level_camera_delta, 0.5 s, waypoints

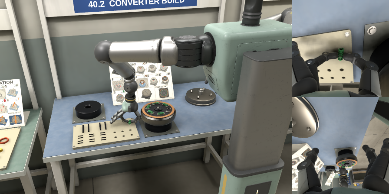R 370 646 1352, -33 94 -10, 22 -2 -98, 119, tips 0 -69 145, 23 103 129, 0 67 147, -23 103 129. L -114 823 1248, -8 100 -2, 100 8 -2, 11, tips 0 15 129, 23 -103 129, 0 -13 130, -23 -103 129. Base. Camera 827, -1 47 88, 100 2 0

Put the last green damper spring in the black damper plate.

R500500500500500500499t500500500i500500500m500500500r500500500 L500500500500500500489t500497498i500506505m500508496r500506505 B500500500
